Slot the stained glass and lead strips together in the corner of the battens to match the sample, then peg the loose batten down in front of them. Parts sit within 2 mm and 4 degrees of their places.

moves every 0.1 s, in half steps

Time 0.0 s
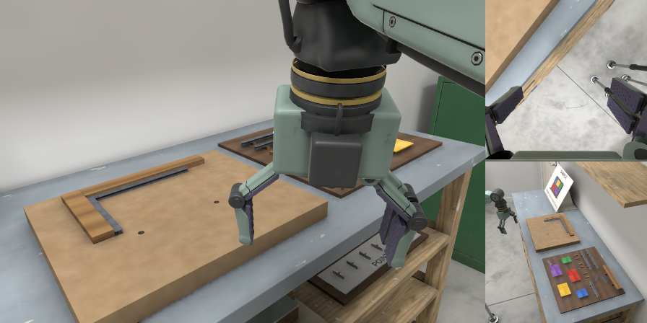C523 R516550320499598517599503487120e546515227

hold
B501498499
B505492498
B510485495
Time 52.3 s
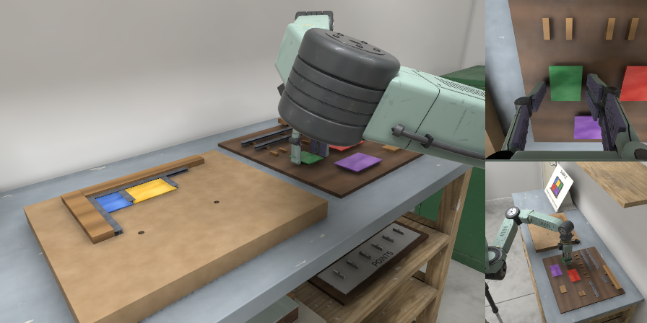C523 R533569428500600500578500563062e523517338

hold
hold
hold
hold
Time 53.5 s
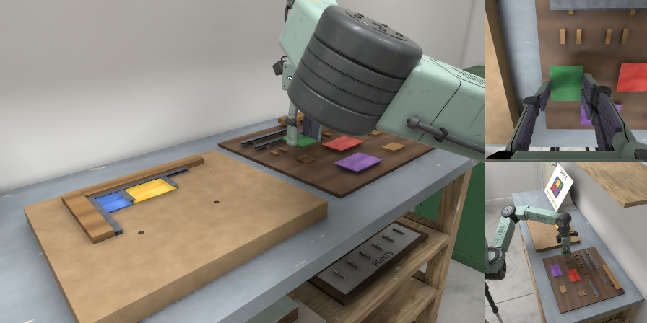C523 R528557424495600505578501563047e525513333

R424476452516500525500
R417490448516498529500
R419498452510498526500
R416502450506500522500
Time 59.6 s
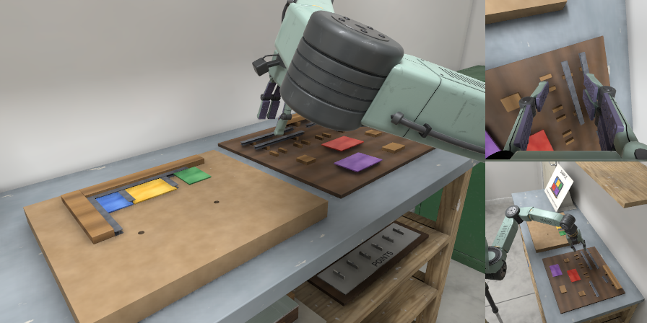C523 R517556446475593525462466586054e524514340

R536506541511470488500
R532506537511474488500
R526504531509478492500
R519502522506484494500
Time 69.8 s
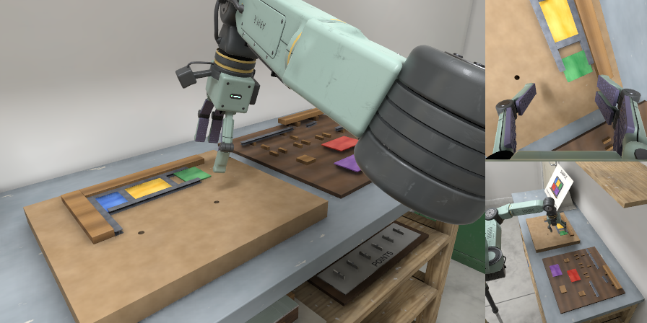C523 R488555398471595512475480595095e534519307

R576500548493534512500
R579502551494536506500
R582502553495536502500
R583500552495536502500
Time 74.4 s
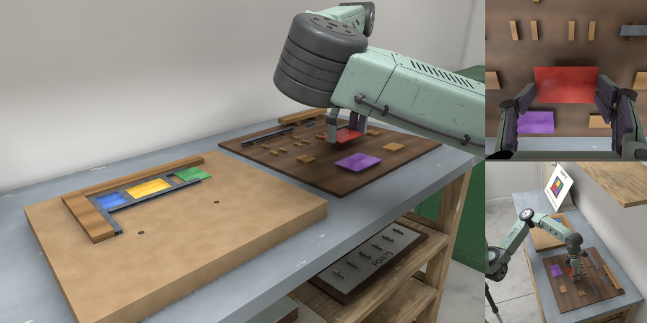C523 R557564448499600502578499563087e524513363

R454434456518500513500
R436456439522500517500
R424478427522500522500
R420492423518498524500
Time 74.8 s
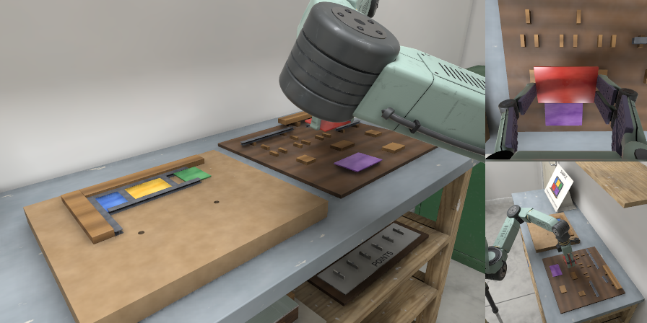C523 R544554435487597518578499563087e524513340

R420498425509498521500
R419500427501498514500
R418500429495498509500e516528426
R417502428493498508500
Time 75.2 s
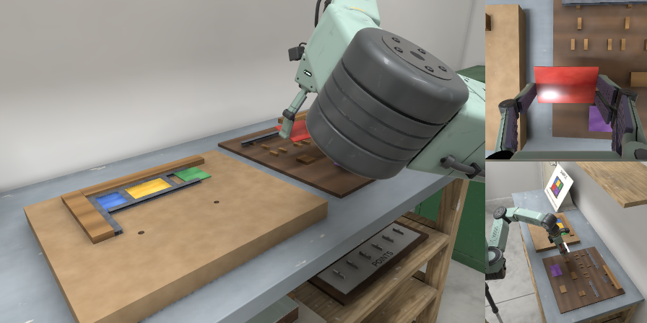C523 R526553418475595521577506564087e528519319

R417502428492498507500
R418500429492498507500
R418500429492498507500
R415500427492498507500
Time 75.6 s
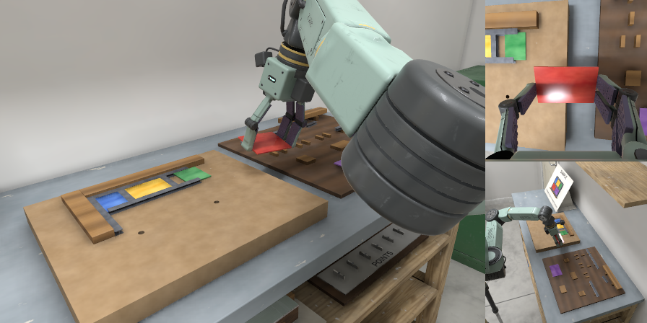C523 R508554402470594515576513564087e533522307

R415500427492498507500
R417500428493498505500
R420502430493498505500
R418506429493498505500
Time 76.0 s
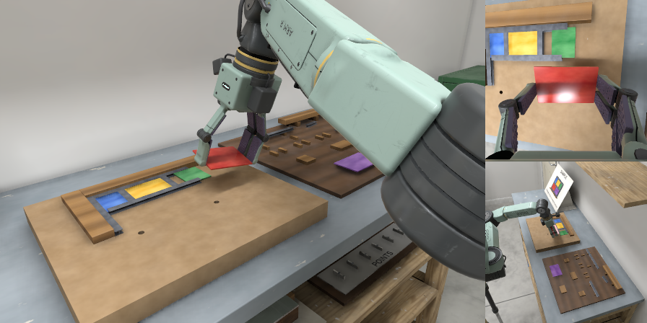C523 R489554386467594510574519564087e537525299

R420508430494498506500
R427510438494498506500
R438510447
R457510462496500503500
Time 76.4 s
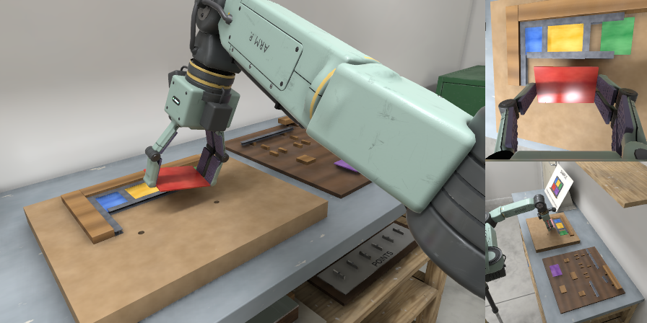C523 R473556372464593506573524564087e540527295

R473508478
hold
R498500499
hold
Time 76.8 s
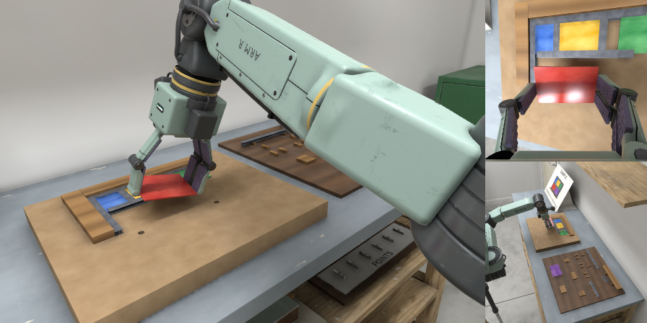C523 R470557369464593505573525564087e540528295

hold
R495504502498500492500
R490510501497500480500
R485516503497500473500
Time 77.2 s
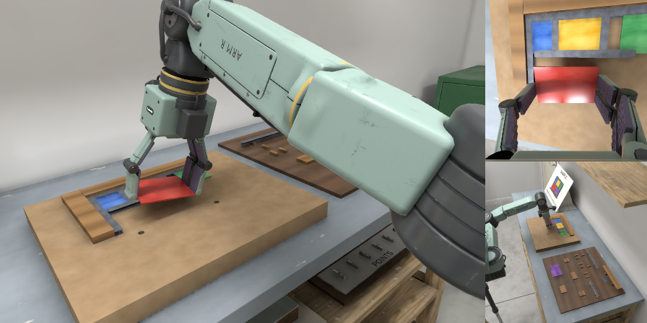C523 R468559369473596503575519563087e538527298

R483518502497500473500
R486518501497500473500e470492545
R487520502495500472500e478480543
R490516501497500477500e484476537
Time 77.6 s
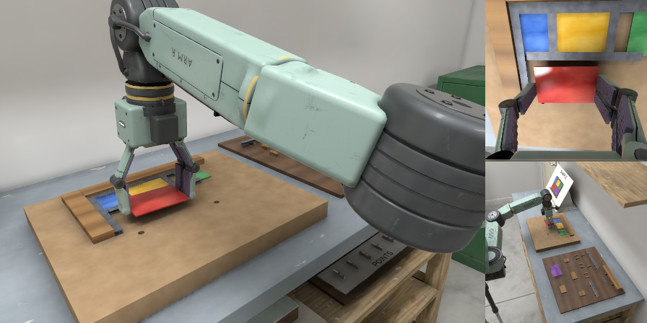C523 R465563370495600501578504563087e532525307

R496512500497500485500e491482525
R498514499e497490510
R499518502499500497500e502496501
R497512505e497500505
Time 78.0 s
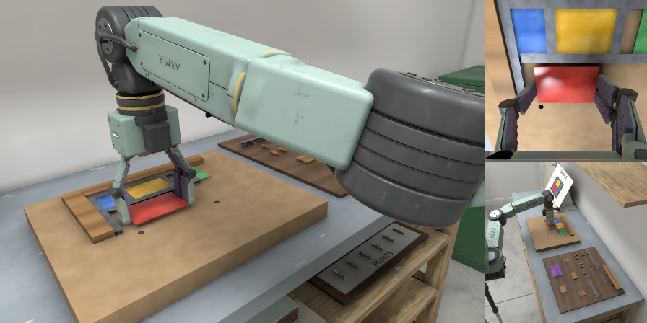C523 R464566370500600500578500563087e531522311

R493504508e495500509
R493500508
R493500508
hold
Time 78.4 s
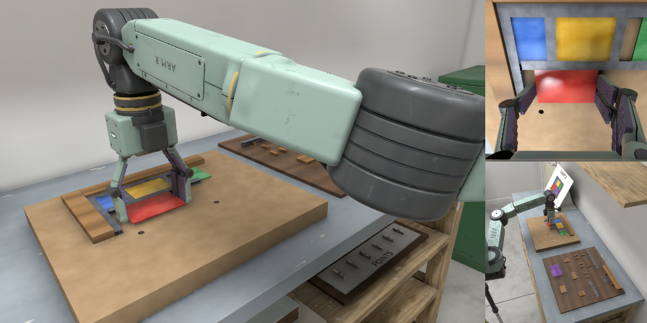C523 R463567372500600500578500563087e530522313

hold
hold
R500500500500500500510
R500500500500500500507
hold
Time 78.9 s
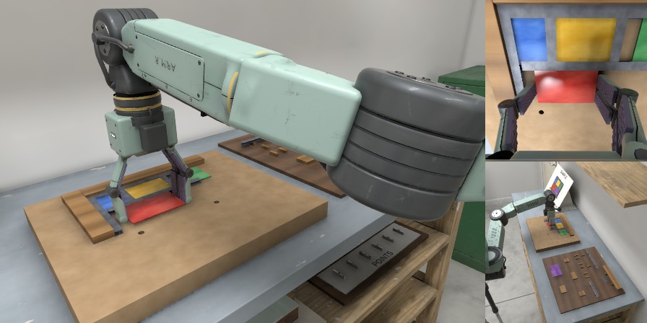C523 R463567371500600500578500563090e530522313

hold
R501488503
R503470504500502500500
R512454516502508505500
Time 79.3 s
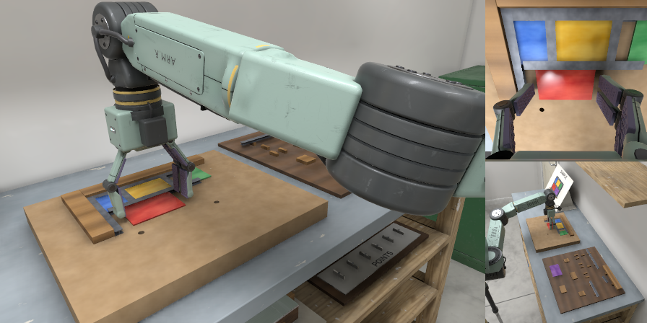C523 R463563372500600500578500562094e530521313

R529452537503518511500
R543462554502522517500
R548476561502522524500
R550488562506522526500
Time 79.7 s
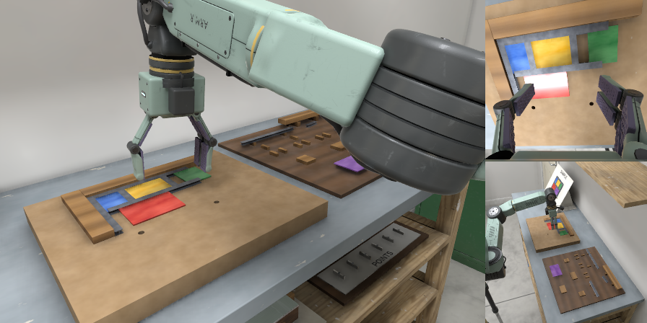C523 R471555382487599502586511550094e532516311

R551496563508524527500
R550500565507524525500
R557502574506526522500
R561502580504528514500
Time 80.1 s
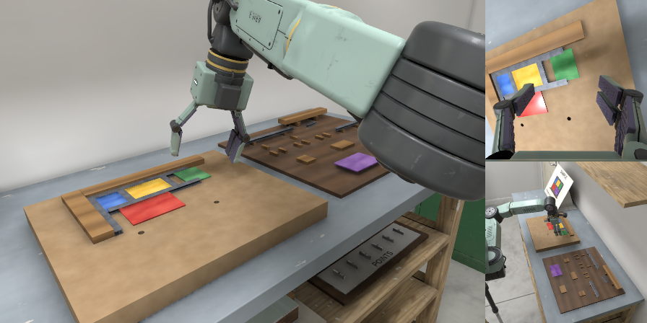C523 R484555398468594511590526534094e534516308

R560500582502528505500
R560500584499528502500
R563500588498530499500
R564500586498530499500
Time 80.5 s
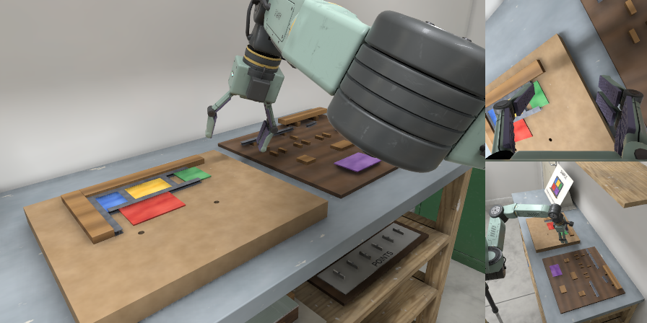C523 R497555416469593517595529514094e530514318

R562500585498530499500
R562500585500530500500
R564500586499530502500
R564500586499530502500
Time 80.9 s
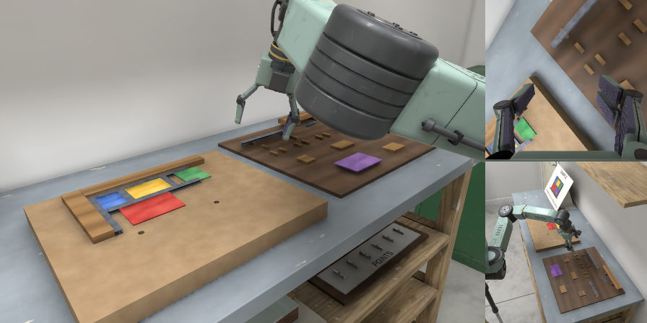C523 R511555435473594523595530491094e526512332

R560500584499528502500
R560500584499528502500
R561500587501530503500
R562502585501530503500
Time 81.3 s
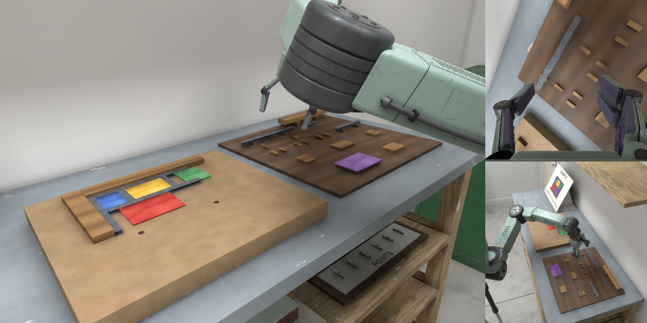C523 R525555454477593527590531471094e524511349

R562500585501530503500
R562502585501530503500
R562504585501528503500
R560506582501528503500e511512582
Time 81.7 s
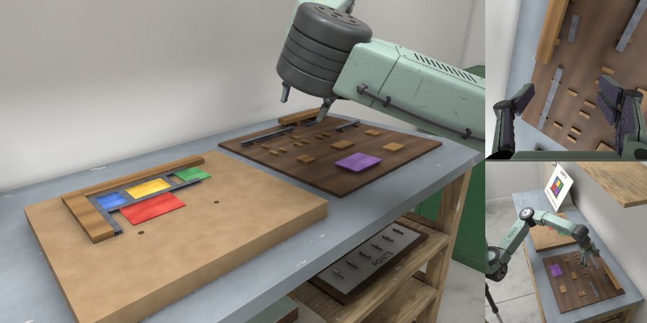C523 R539555473481593531581533451094e525511368

R555508574501526503500
R544508561501520503500
R533506544503514504500
R518504526502510501500
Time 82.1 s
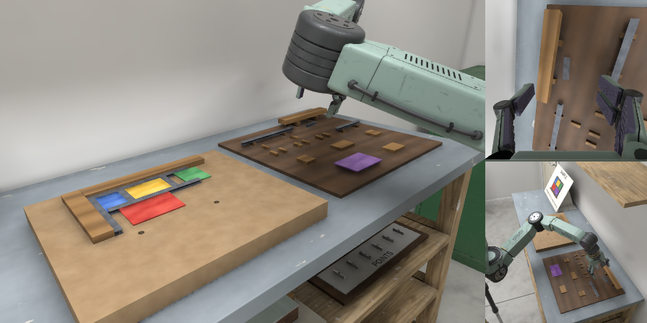C523 R549557487484593534571534439094e528513382

R506502510502504501500
hold
hold
hold
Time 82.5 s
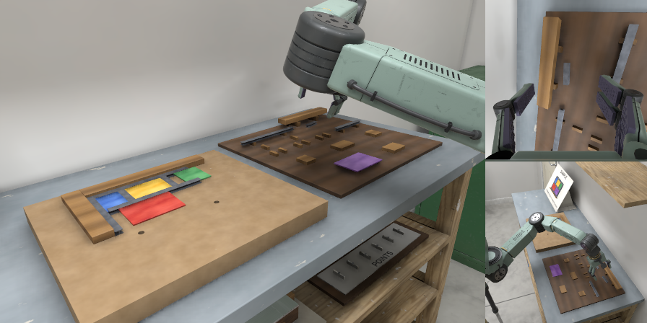C523 R549557488485593535570535438094e528513383

hold
R498502503493500496460
R493506508485500494460
R491508511482500492460
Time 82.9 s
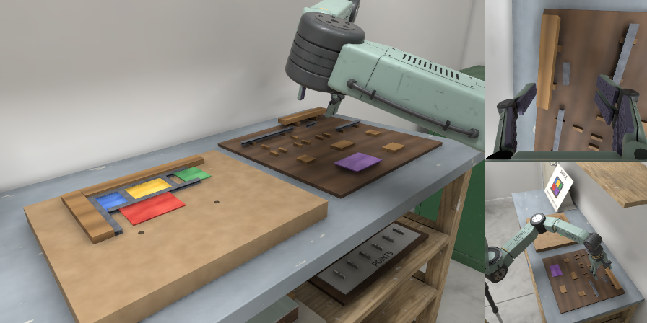C523 R548558489488595528571528435086e529514386

R492508509482500492460
R493508508483500493460
R494508510483500493460
R494510510483500493460
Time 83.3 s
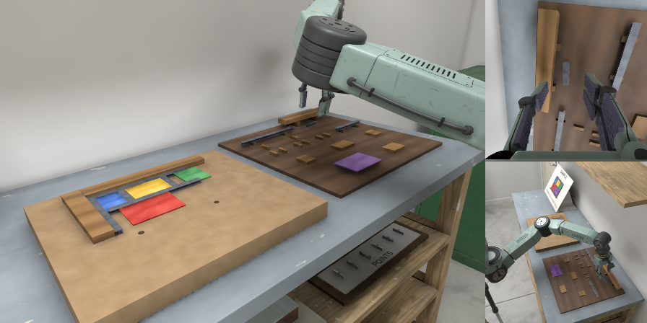C523 R547560491493598517572517433055e533515394

R493512508483500493463
R494512506483500493500
R497514505483500493500
R497526505487500495500
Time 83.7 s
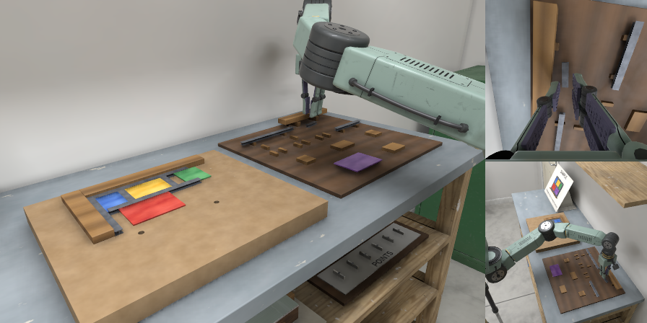C523 R546563493500600503573502431018e537517402

R498538503492500498500
R500538500
R500528500
R498514499
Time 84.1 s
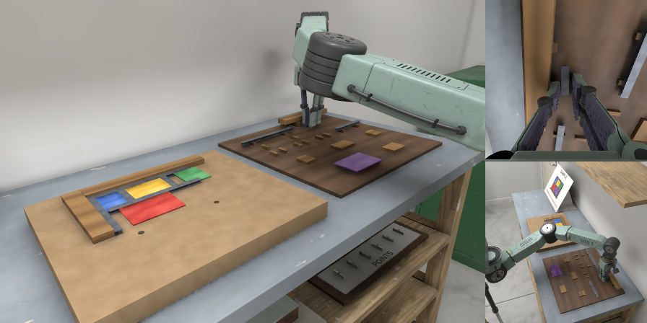C523 R546570493500600500573500431018e537521404

hold
hold
hold
R500500500500500500482
hold
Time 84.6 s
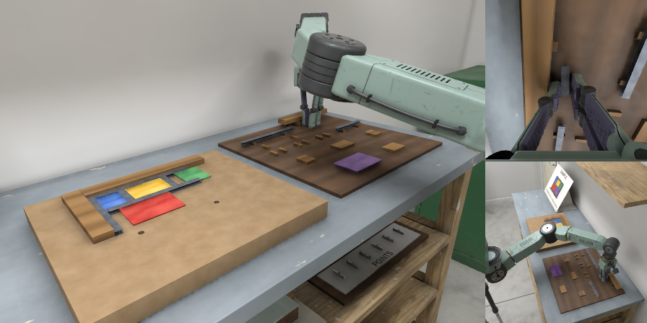C523 R546570493500600500573500431017e537521404

hold
hold
hold
hold
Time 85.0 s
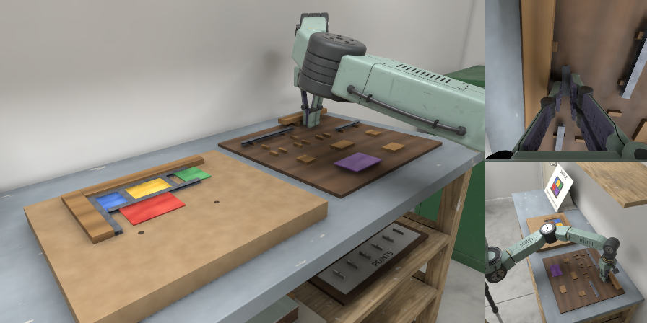C523 R546570493500600500573500431011e537521404

hold
hold
R500488500500498500500
R500468500500496500500
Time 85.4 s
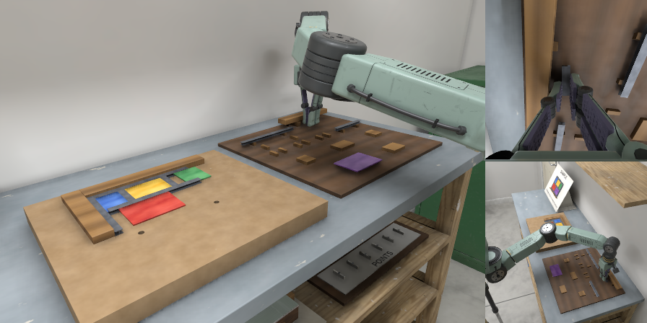C523 R546569493500600500573500432011e537521404

R495450488503490502500
R485436473511482504500
R476438457517476507500
R471454442520476509500
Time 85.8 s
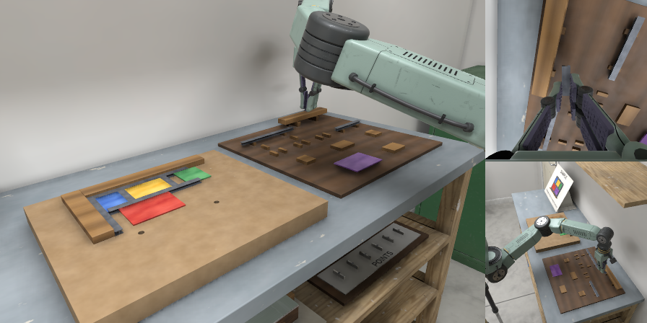C523 R543557487496600508581508442011e534513395

R467476436525476509500
R465490432525476509500e461496391
R462496426522476510500e460522395
R457498421520474509500e468528397
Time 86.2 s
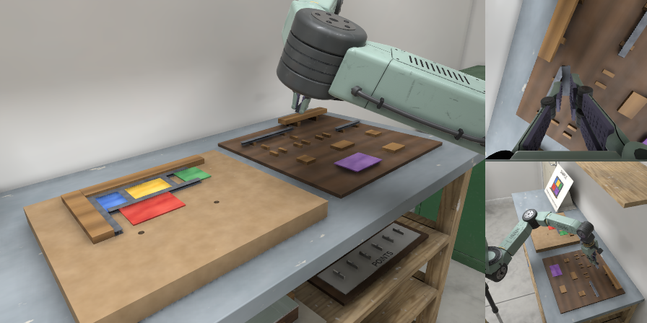C523 R534554470483595526589526463011e525513371

R451500415515472506500
R451500412507470499500
R448502409502468497500
R448502409500468496500
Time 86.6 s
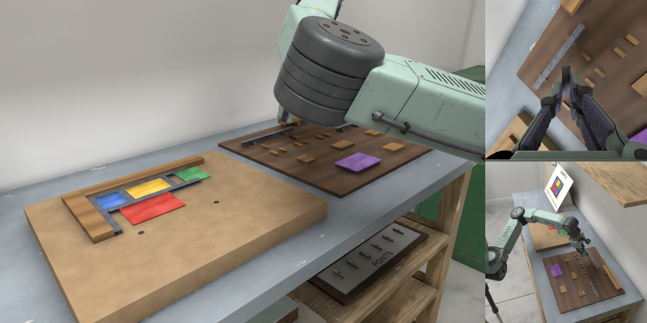C523 R523554450476593527595528487011e522515349

R447500406500468496500
R446500408499470497500
R446500408499468497500
R447500411499468497500
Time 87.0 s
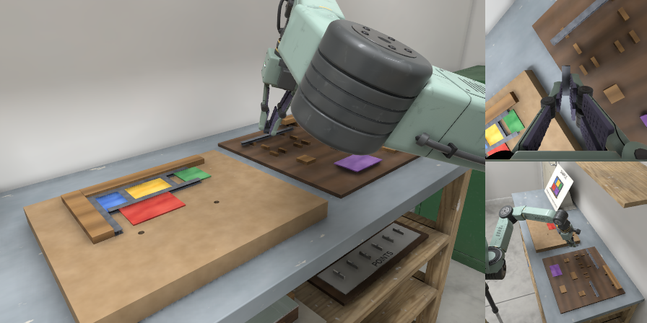C523 R511553429472594522596526511011e525516330

R448500409501468498500
R448500409501468498500
R448500409501468498500
R448500409501468498500e524514440
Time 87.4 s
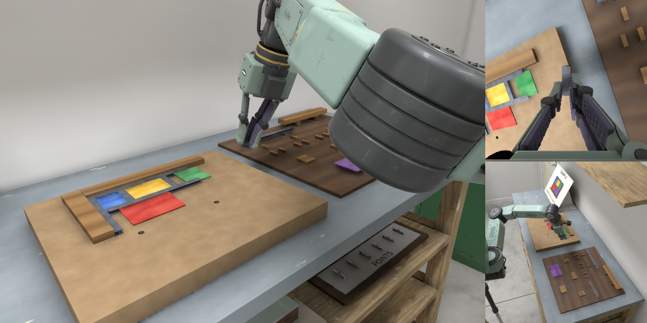C523 R499553409469594516591524534011e531517314

R446502408501468498500e527512444
R446504408503468499500e533504445
R449504411502470501500e537492450
R454504419502472501500
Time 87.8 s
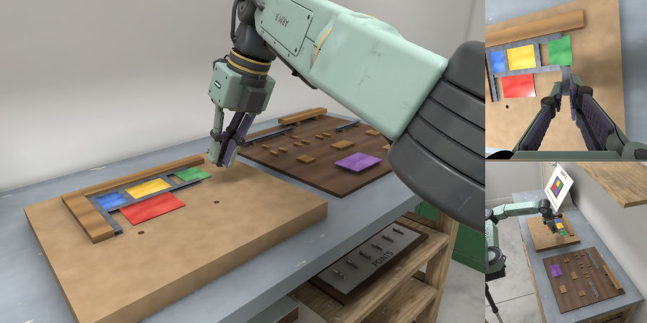C523 R488554389467594511580523555011e538518301

R461504434502476501500
R472506452500482500500
R483504470500490500500
hold
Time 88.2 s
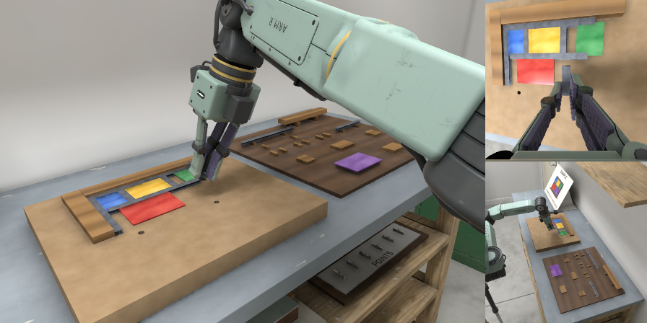C523 R482555380466594508574522564011e542519296

hold
hold
R495506502498500492500
R489512503496500482500
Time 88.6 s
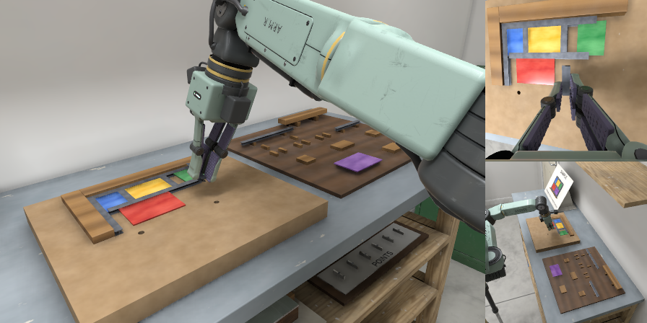C523 R481556380470595507575519564011e541519297

R486516504494500474500
R485518503492500473500
R486518504494500474500
R488520505493500475500
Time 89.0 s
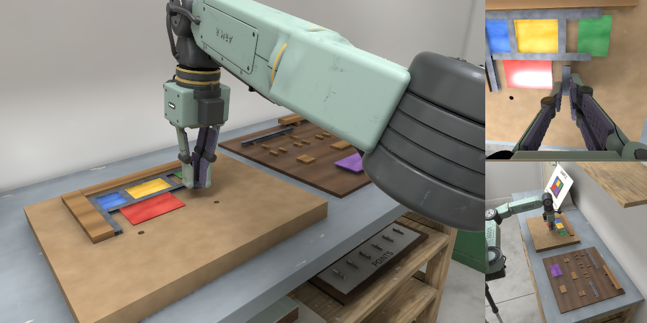C523 R479559381488599503577508563011e535520305

R492516502495500481500
R495514502497500485500
R497516501498500492500
R500520500
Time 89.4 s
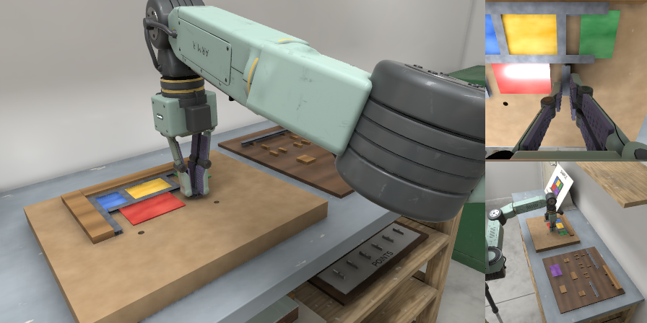C523 R477563381500600500578500563011e531521311

R500512500500500500500
hold
hold
hold
R500500500500500500510
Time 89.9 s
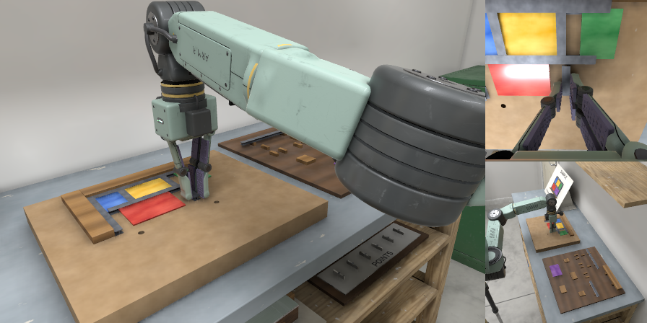C523 R477565381500600500578500563011e531522311

R500500500500500500507
hold
hold
R500500500498500503500
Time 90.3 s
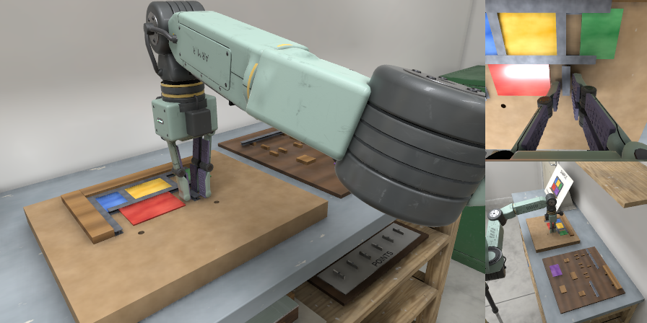C523 R477565381500600500578500563018e531522311

R500500500492500509500
R498498499488500514500
R498496499489500515500
R497498496491500511500
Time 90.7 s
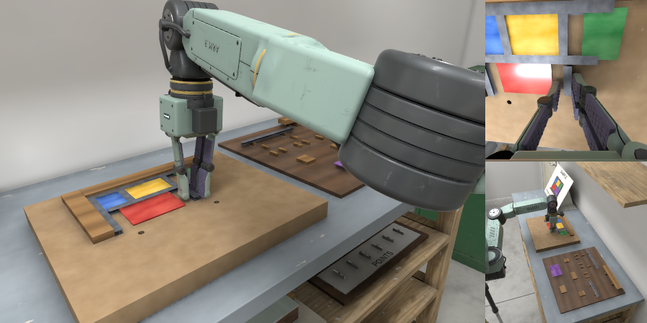C523 R477564381491599493577512563018e532519311

R496500495493500508500
R491500492494500506500
R484500488
R479500484
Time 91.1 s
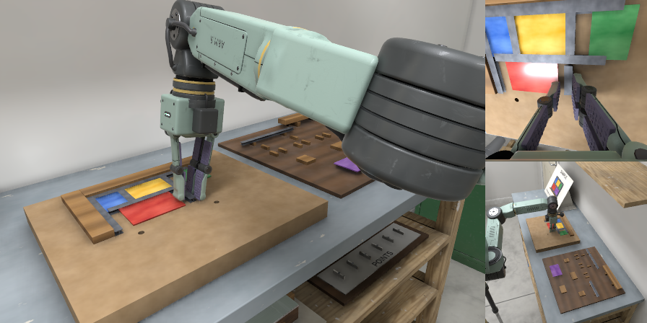C523 R475564379486598489577518562018e532518311

R478500483
R479500484
R481500485
R485500487
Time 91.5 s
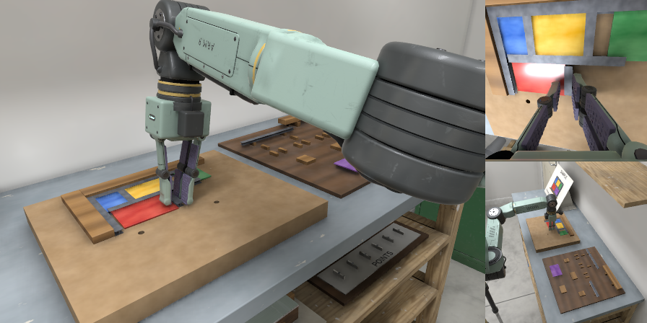C523 R471564376487598489577517562018e532518311

R490500490
R492500493
R492500493
R493500496
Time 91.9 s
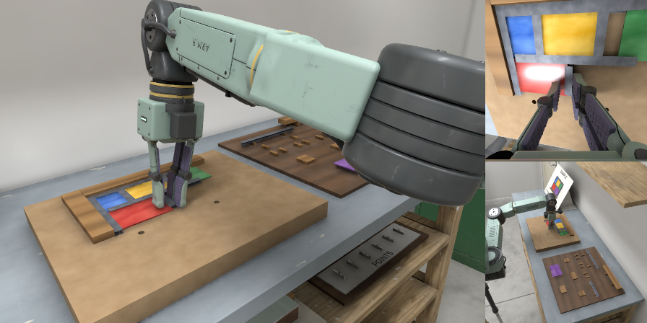C523 R469564374487598489577517562018e532518311

hold
hold
hold
R502500501500500500540
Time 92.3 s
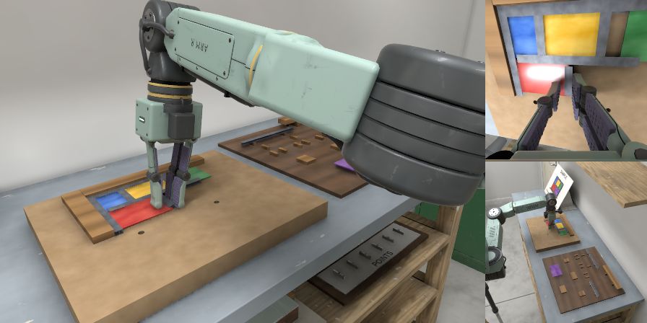C523 R468564373487598489577517562018e532518311

R505496503500500500540
R507480504500500500540
R512464507502500501540
R536460518504500505540
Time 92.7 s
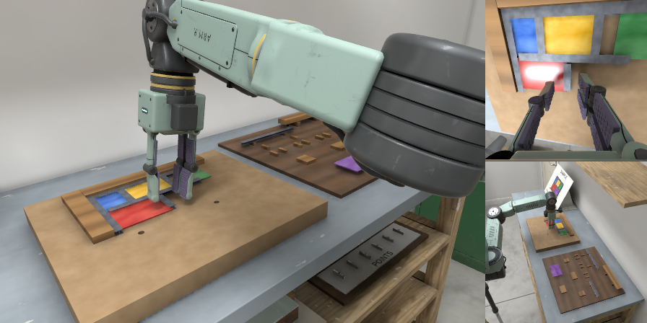C523 R469561374486598489577517562037e533516311

R562466528507500508540
R582478535513502514540
R589490538518502517540
R593498539521502516534
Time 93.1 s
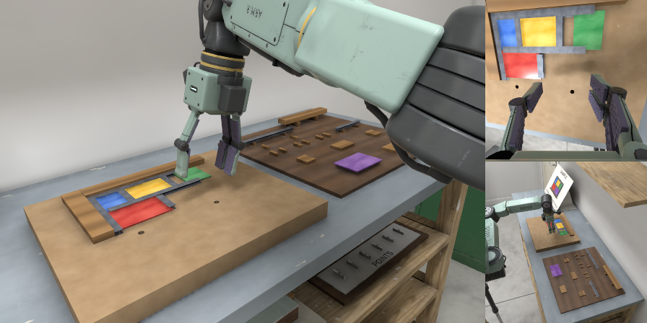C523 R486555382476597498575520563077e539514303

R596502542520502514500
R593502543517502507500e511516476
R593500543513504501500e502508492
R593500543509502496500
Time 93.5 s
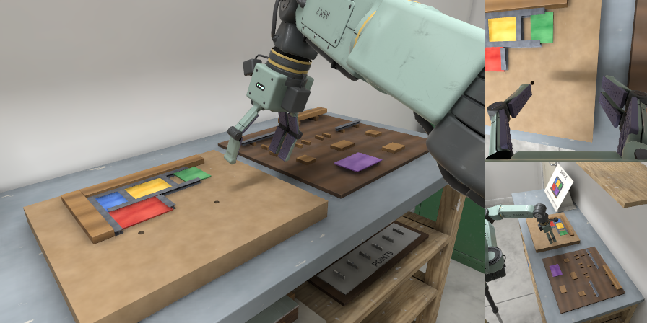C523 R507555391469594511575518564102e542515297

R593502543507502495500
R595502544507502492500
R593500543505502491500
R595500544507502492500
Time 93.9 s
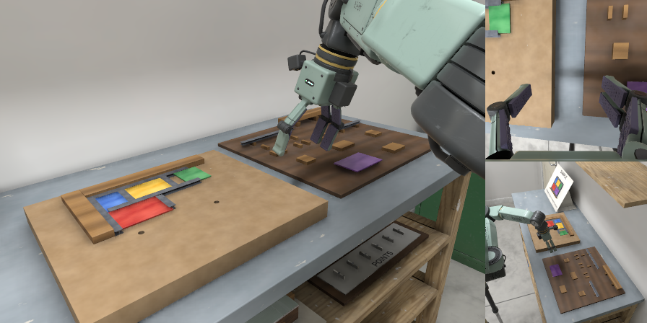C523 R525555399472595515576512564102e541512302

R594502546507502492500
R592504545506502490500e468500549
R593508543506502490500e458514559
R585510541507502492500e469502556
